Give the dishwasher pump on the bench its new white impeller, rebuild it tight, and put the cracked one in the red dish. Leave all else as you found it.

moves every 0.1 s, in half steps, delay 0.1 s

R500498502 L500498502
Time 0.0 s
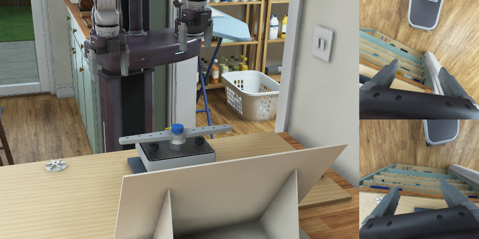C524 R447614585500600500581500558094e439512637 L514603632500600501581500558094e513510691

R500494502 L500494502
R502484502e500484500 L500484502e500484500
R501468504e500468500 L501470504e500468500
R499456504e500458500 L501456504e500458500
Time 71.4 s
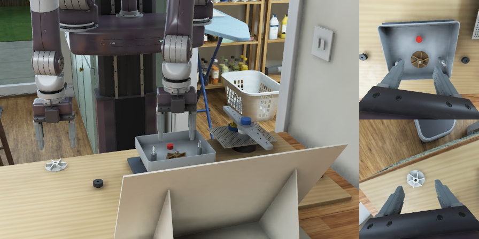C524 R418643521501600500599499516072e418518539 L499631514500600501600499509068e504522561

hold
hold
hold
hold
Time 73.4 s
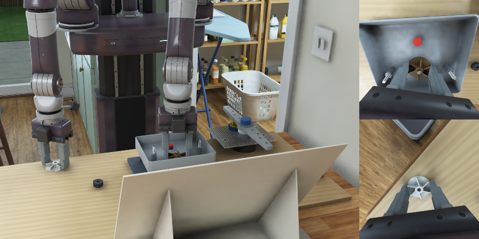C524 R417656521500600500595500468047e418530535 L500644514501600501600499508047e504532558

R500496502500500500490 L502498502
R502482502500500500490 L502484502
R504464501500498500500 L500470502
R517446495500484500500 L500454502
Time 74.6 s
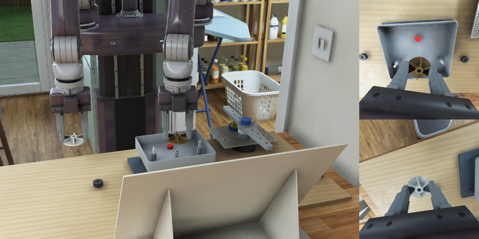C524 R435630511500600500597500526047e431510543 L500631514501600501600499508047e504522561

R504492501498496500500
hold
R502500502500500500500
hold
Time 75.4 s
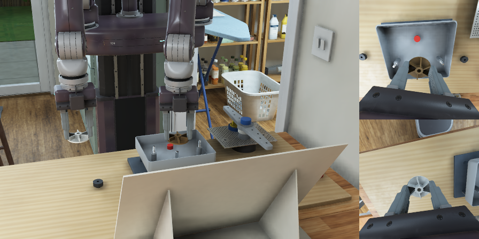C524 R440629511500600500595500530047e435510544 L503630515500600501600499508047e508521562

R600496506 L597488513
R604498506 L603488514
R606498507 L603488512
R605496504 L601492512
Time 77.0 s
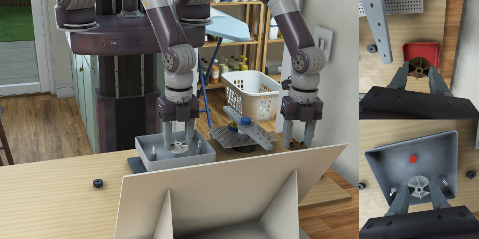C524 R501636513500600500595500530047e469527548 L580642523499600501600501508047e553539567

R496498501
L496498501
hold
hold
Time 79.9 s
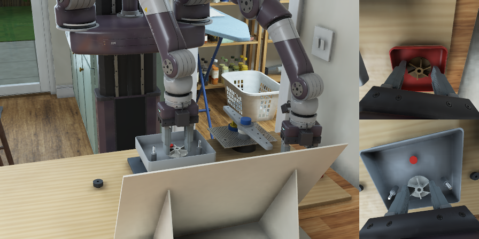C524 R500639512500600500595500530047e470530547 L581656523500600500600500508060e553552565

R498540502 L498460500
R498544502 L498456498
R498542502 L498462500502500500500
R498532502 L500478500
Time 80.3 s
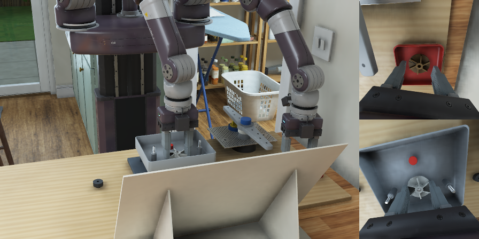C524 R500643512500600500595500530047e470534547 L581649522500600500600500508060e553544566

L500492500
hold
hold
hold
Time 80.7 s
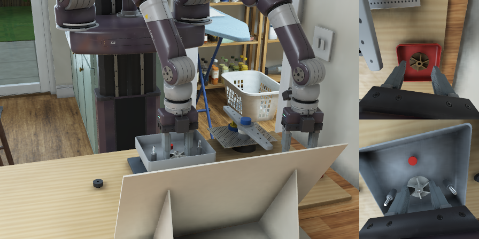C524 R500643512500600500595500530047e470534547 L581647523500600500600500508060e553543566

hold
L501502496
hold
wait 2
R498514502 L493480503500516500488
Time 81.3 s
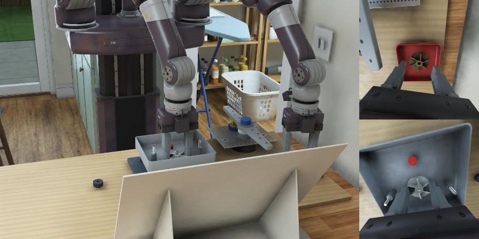C524 R500643512500600499595500530047e470534547 L581647523500600500600500508060e553544566

R498504502500500500517 L486456512500534500500
R498500502 L474434526500552498500
L459426544500568498500
L443438564502574500500
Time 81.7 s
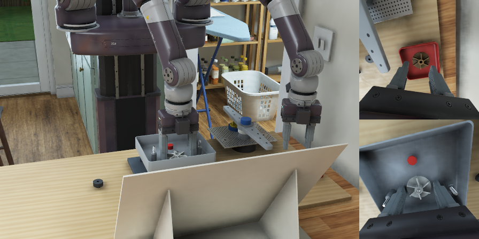C524 R500644512500600500596500530064e470533547 L577638526501600500598499479048e550528569

R495492505 L431460576502574500500
R498476502 L427478578502572500500
R498458502500498500500 L427488578502572500500
R496454510500494500500 L427498578502572500500
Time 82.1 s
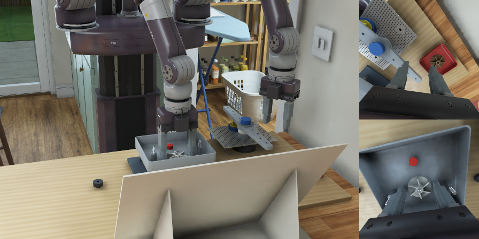C524 R500639513500600499595500530064e470529548 L562630543501600499569499427048e543513576

R493462521500490500470 L431504576502568500500
R483478546500480500500 L443506564502556500500
R478496565502470500500 L458506546502538500500
R481504560502472500500 L478504525502520500500
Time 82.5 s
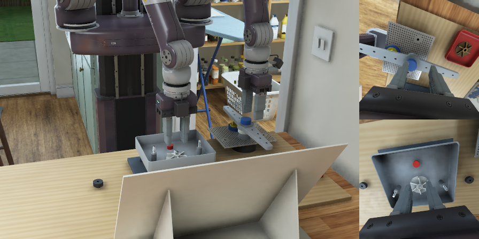C524 R498634519500600499591500541034e469521552 L551631555501600500536499407048e538509580

R485504542500480500500
R492502523500488500500 L498500502
hold
hold
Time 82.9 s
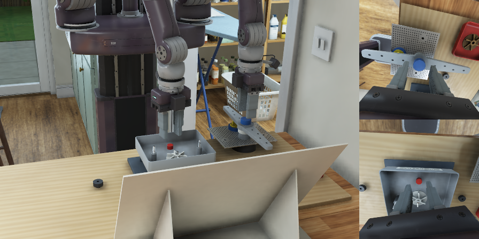C524 R496635527500600499585500552034e469519555 L549631557501600500531500405048e537509580

hold
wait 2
L495498503
L495496505
hold
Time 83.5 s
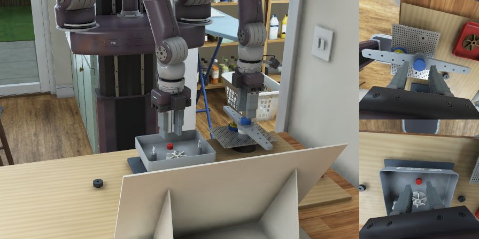C524 R496635527500600500585500552034e469519555 L549631557501600500531500405048e537508580

hold
hold
R496514501 L500508500
R496530501500498500500 L500518498
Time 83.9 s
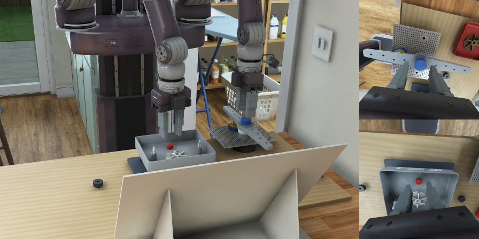C524 R495636527500600500585500552034e469520554 L549632558501600500531500405048e538509580

R498538502 L500526498
R498534502500498500500 L498528498
R497522504 L498520502
R498508502
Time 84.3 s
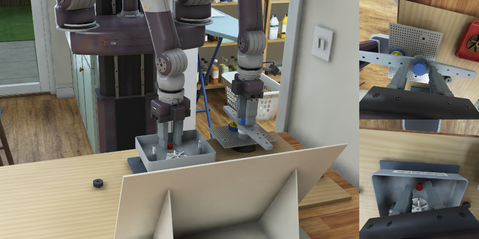C524 R495643527500600500584500554034e471526553 L549637557500600500531500405048e539513577

R497502504 L498500502
hold
R498498502
R498498500500500500466 L498498502500500500460
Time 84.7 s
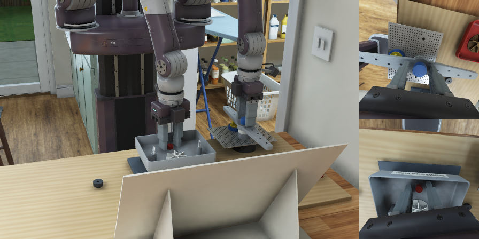C524 R495644527500600500584500554034e471526553 L549638557501600500531500405048e539514577

L498498502500500500460
L498498502500500500464
hold
hold
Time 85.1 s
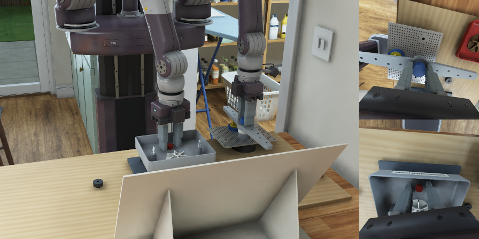C524 R495644527500600500584500554028e471526553 L549638557500600500531500405031e539514577

hold
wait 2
R498496502 L498494502
R498484502 L498478502
R498468500 L500458500
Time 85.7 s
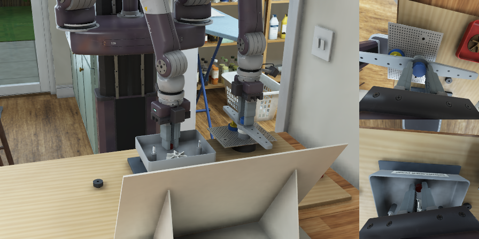C524 R495643527500600500584500554016e470525553 L549636557500600500531500405031e539512578

R501452492500504500500 L501436494
R505446479500512500500 L504420486
R511470457500524500500 L508412475
R518500438500532500500 L511414471
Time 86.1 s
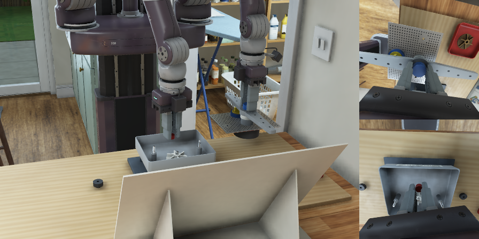C524 R497634522500600500589500546016e468521553 L551621554500600500531500405031e536502583

R517512442500530500500 L510430473
R512510459498520498500 L507450481
R505504481498510498500 L504470490
hold
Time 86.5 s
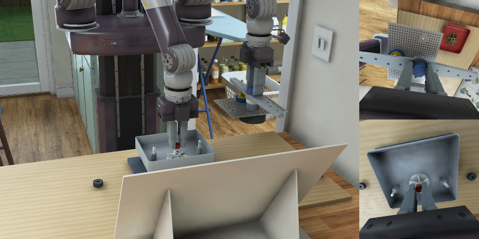C524 R500636512500600500595500531016e469527548 L553610549500600500531500405031e534496587

hold
R498498502
hold
hold
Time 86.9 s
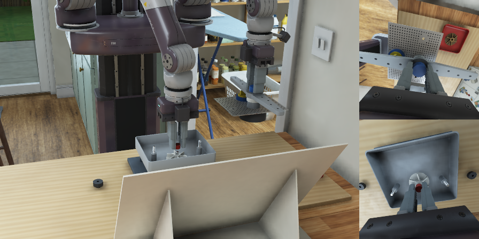C524 R500636513500600500595500531016e469527548 L553610550500600500531500405031e534496587

hold
hold
R497506504
R498514502
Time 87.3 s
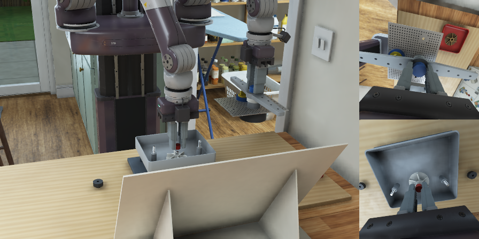C524 R500636513500600500595500531016e469528548 L553610550500600500531500405031e534496587

R498516502
R498512500498500500500
hold
hold
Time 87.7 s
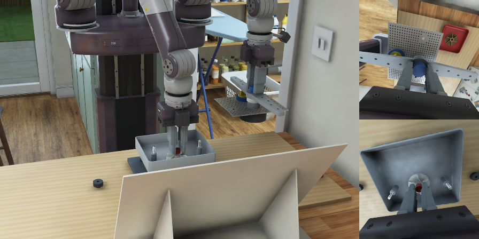C524 R500640512500600500595500531016e470530548 L553610549500600500531500405031e534496587

hold
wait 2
R498504502
R498510502
R498512502
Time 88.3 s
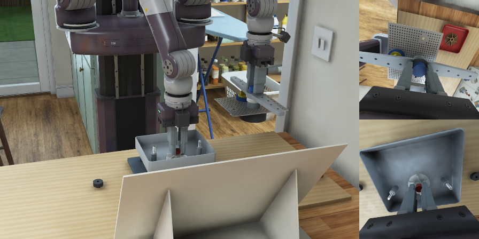C524 R500640512500600500595500531016e470530548 L553610550500600500531500405031e534496587

R498518502
R498524502
R498528502
R498528502
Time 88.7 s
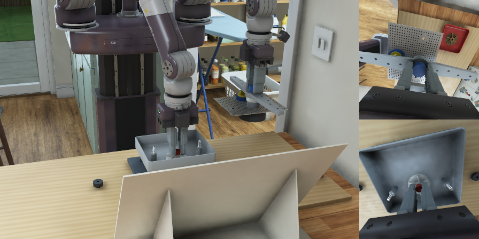C524 R500640512500600499595500531016e470531547 L552610550501600500531500405031e534497586

hold
hold
hold
R497510504
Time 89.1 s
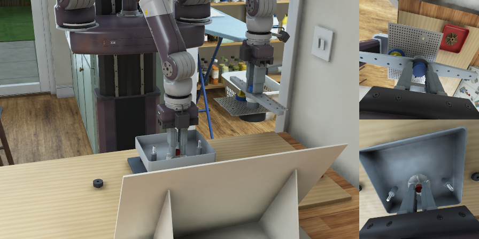C524 R500641512500600499595500531016e470532547 L553610550501600500531500405031e534497586

R497498504
R497494504
R497492504
hold
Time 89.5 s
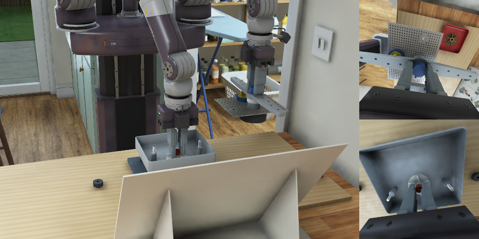C524 R500641512500600500595500531016e470531548 L553610549500600500531500405031e534497587

hold
hold
hold
R498492502500500500518
hold
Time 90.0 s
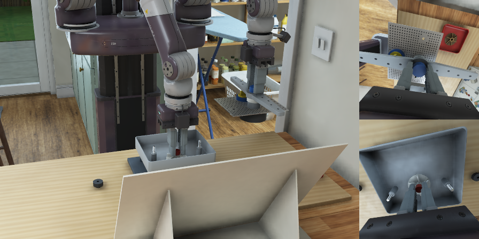C524 R500641512500600499595500531016e470530548 L553610549500600500531500405031e534496587

hold
hold
R498494502
R498482502
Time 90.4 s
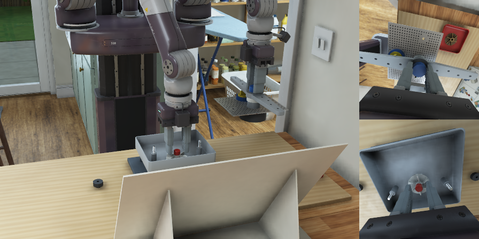C524 R500640512500600499595500531034e470530548 L553610550500600500531500405031e534496587

R496464501500498500500
R492448501500494500500
R474448496502472500508
R446464485502434500500
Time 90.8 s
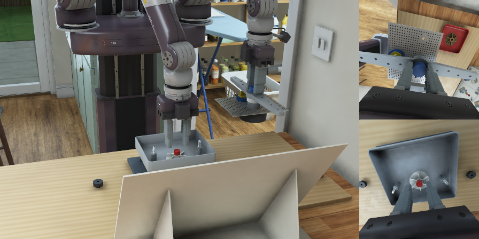C524 R498630512500600500592500539042e467522549 L553610550500600500531500405031e534496587

R423482478500408498500 L496496501
R415494477500398498500
R415498477500396500500 L483496491
R417500477500396502500 L461496478
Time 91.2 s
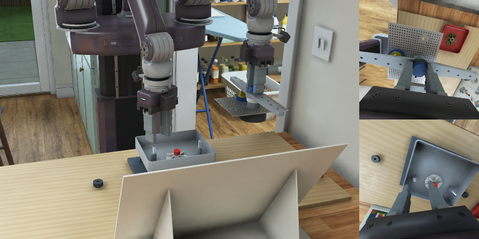C524 R483628507501600500551499586042e457518545 L552610549500600500531500405031e533497586

R419506477500396502500 L437496462
R423516478500394500500 L417496449
R428530479500394500500 L408496443
R432546481500394500500 L404496440
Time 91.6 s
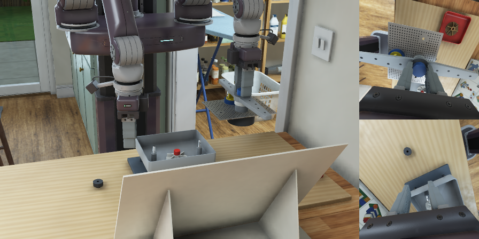C524 R467631502501600501477499597042e448519540 L539610540501600501531500405031e524498581

R438556484498396500500 L404494440498500502500
R444558485498396500500 L406496441
R452550486498410500500 L406496443
R463538490498434500500 L406496441
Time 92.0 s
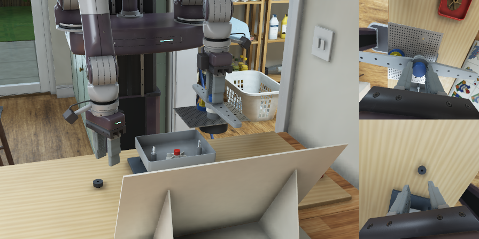C524 R454642498500600501416500554042e442528534 L519610527501600500531500405031e514502574

R478522497498458500500 L412500444
R492508501 L423508451
L443522465
L474540486
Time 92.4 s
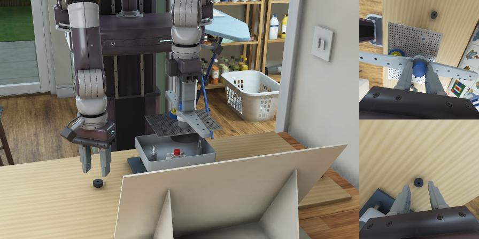C524 R450647497500600501405500531042e440531533 L501612515501600500531500405031e505510567

L496536499
L503518505500500502500
hold
hold
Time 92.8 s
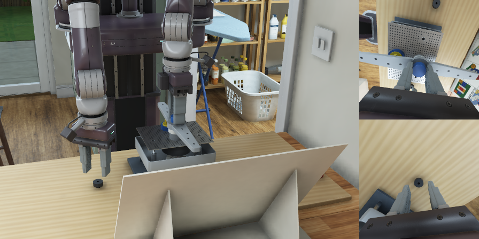C524 R450647497500600501405500531042e440531533 L499619514500600500531500405031e504513565

hold
hold
hold
L504496503
R501498504 L504494503
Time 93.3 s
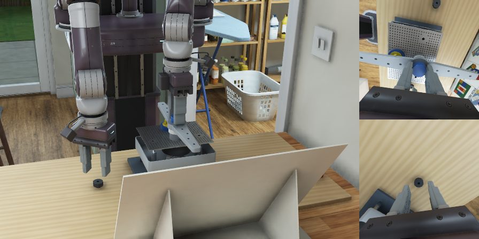C524 R450647497500600500405500531042e440531533 L499618514500600500531500405031e505513565

hold
R502496502
hold
R502500502 L500498502
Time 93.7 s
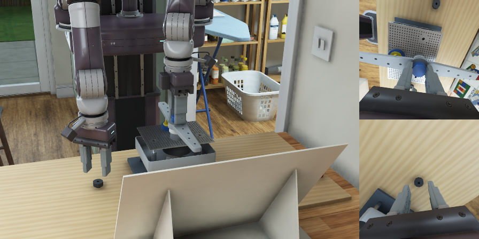C524 R450647497500600500405500531042e440531533 L500618514500600500531500405031e505513565

R501516504500504500500 L502506502
R501532504500510500500 L501512504
R501542504500510502500 L501514504
R502540502500506502500 L500510502
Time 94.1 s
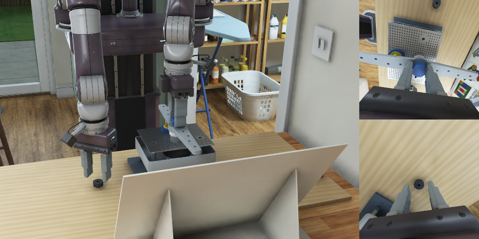C524 R450653497500600501407500536042e441536532 L500621514500600500531500405031e505515565

R500524502 L499504504
R500508502 L499498504
hold
R501498504
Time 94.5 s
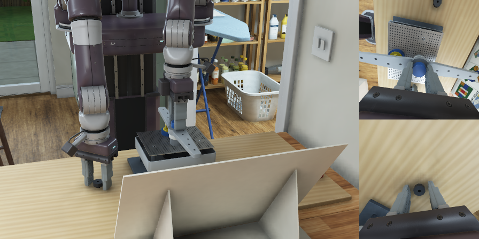C524 R450657497499600501407499537042e441539531 L500622514500600500531500405031e505516564

hold
hold
L502510502
R500498502 L502522502500500500517
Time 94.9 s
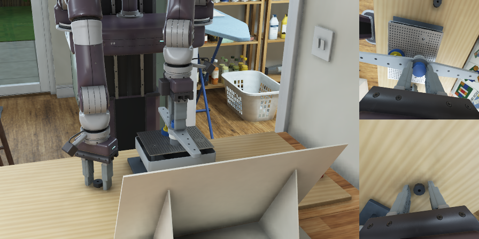C524 R450657497499600501407499537042e441539532 L500623514500600500531500405031e505516564

L501516504
L499504504
L499500504
L501496504
